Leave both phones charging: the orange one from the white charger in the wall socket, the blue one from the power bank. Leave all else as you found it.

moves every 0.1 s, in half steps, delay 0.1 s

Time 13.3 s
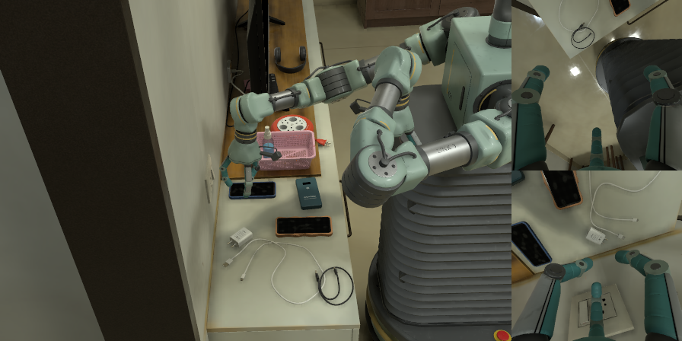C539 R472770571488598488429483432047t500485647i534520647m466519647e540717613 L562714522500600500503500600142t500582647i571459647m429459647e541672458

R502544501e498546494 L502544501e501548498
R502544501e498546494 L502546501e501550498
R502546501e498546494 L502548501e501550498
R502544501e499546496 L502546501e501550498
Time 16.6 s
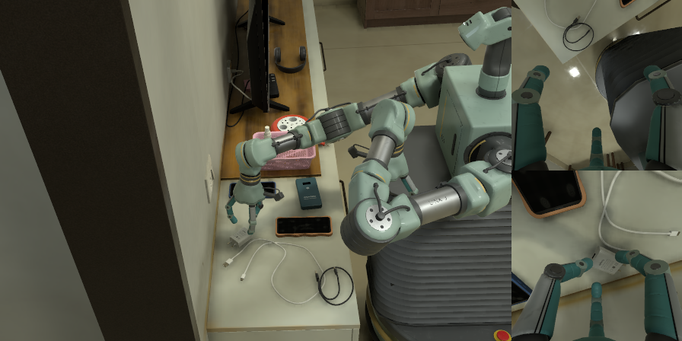C539 R472807571488598488429483432047t500485647i534520647m466519647e541751613 L562744522500600500502500600142t500582647i571459647m429459647e542703458

R499544498
R499524498501500502500
hold
R502500501
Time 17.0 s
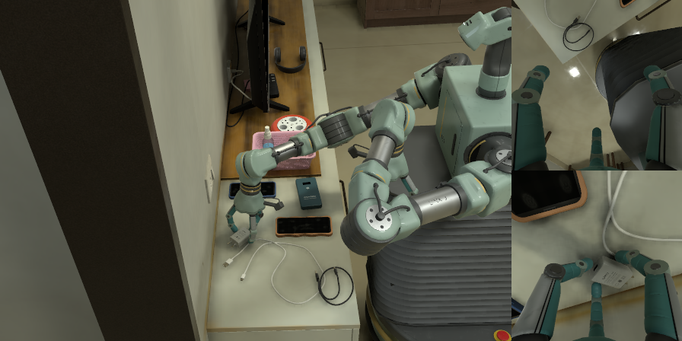C539 R472815571488598488429483431047t500485647i534520647m466519647e542754610 L562744522500600500502500600142t500582647i571459647m429459647e542703458

hold
Rt500499500
Ri492495500m509495500
Rt500498500i487492501m513493501
Rt500497501i487492501m513493501
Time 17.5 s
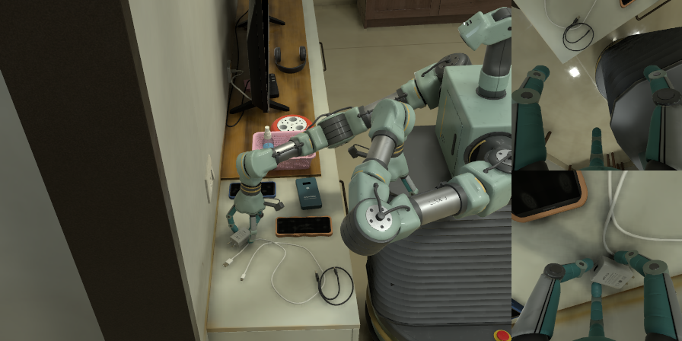C539 R472815571487598488429483431041t500485646i531518647m469517647e542754610 L562744522500600500503500600142t500582647i571459647m429459647e541703458

Rt500496502i486492500m514492500
Rt500498501i484492498m516493498
Rt500501500i482492496m519493496
Rm519495496
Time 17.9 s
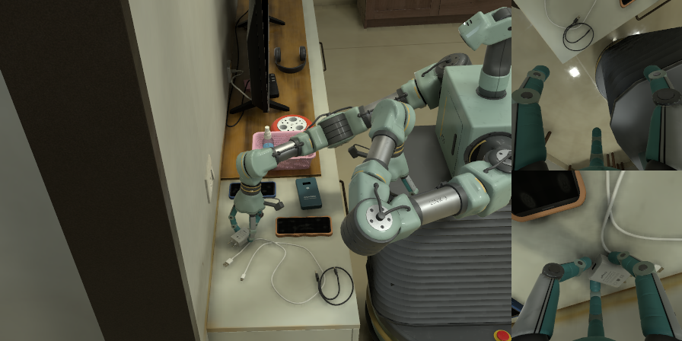C539 R472814570487598488429482432035t500482647i526513650m474512650e542754610 L562744522500600500502500600142t500582647i571459647m429459647e542703458

Rt500502499i482495495
Rm518497495
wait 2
L481498499507494502500t500492500i493504500m507504500
L459498496513488502500t500488500i489506500m511506500
L435500492520478504500t500489500i490506500m510506500
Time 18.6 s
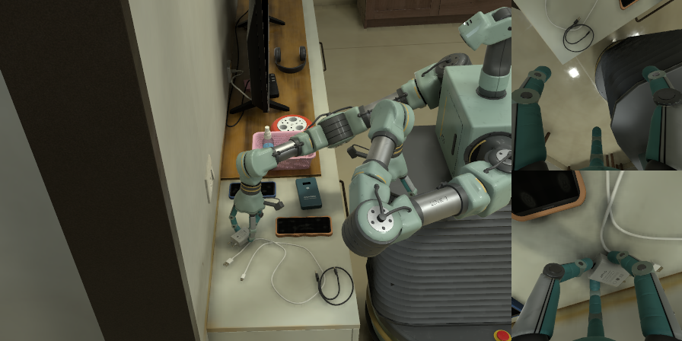C539 R472814570487598488429482432033t500484646i527512650m474511651e542754610 L560744522500600502501498600139t500577647i567461647m433461647e542703457

L419500489525474507500t500491500i491505500m509505500
L409500488529470508500t500494500i490506500m510506500
L404500487532470509500t500495500i490506500m510506500
L404502487532470509500t500495500i491505500m509506500
